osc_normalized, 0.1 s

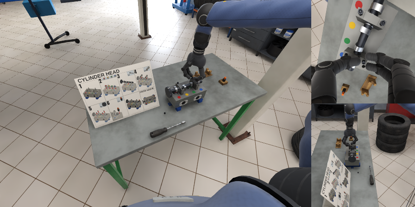R 767 -392 975, 0 0 -100, 84 54 0, 11, tips 0 -17 159, 15 14 160, -15 17 161. Base. Head -12 49. Camera 133 -23 1540, 64 -13 -76, -21 -98 0

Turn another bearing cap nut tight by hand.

[-0.002, -0.010, 0.000, 0.002, 0.000, 0.291, 0.85, 0.000, 0.000, 0.000, 0.000, 0.000, 0.000, 0.000, 0.000, 0.000, 0.000, 0.000, 0.000, 0.000, 0.000]
